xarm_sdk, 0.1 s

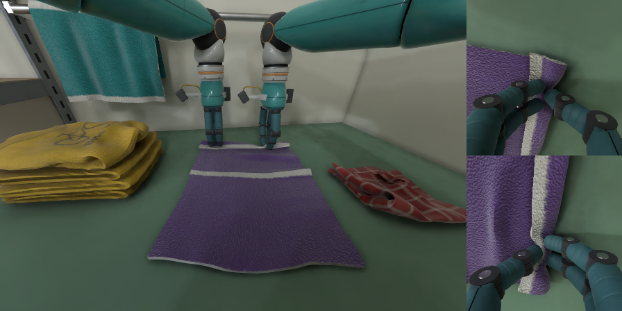R 584 -97 880, -8 -2 -100, 99 8 -8, 1, tips 0 -10 146, 12 8 146, -12 9 148. L 592 47 884, -3 -1 -100, 100 6 -3, 0, tips 0 9 147, 12 -7 147, -12 -8 147. Base. Head 0 30. Camera 198 0 1062, 87 0 -50, 0 -100 0
right.set_servo_cartesian([583.7, -96.9, 880.2, -175.2, 0.5, 94.8])
right.set_gripper_position(8)
right.move_thumb(0.0, -9.8, 146.3)
right.move_index(11.5, 8.0, 146.2)
right.move_middle(-11.5, 8.9, 147.8)
left.set_servo_cartesian([592.1, 47.1, 884.0, -178.1, 0.6, 93.6])
left.set_gripper_position(0)
left.move_thumb(0.0, 8.9, 146.6)
left.move_index(11.5, -7.2, 147.0)
left.move_middle(-11.5, -7.7, 147.2)
base.move(0.0, 0.0, 0.0)
head.move(-0.1, 30.0)

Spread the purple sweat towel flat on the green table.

right.set_servo_cartesian([583.9, -97.5, 881.7, -181.8, 0.4, 91.5])
right.set_gripper_position(0)
right.move_thumb(0.0, 4.7, 139.8)
right.move_index(11.5, 0.2, 143.4)
right.move_middle(-11.5, -2.7, 142.9)
left.set_servo_cartesian([591.5, 47.5, 888.5, -183.1, 0.7, 90.6])
left.move_thumb(0.0, -5.6, 140.2)
left.move_index(11.5, 2.3, 142.9)
left.move_middle(-11.5, 3.6, 142.4)
base.move(-0.2, 0.0, 0.0)
head.move(-0.1, 29.9)
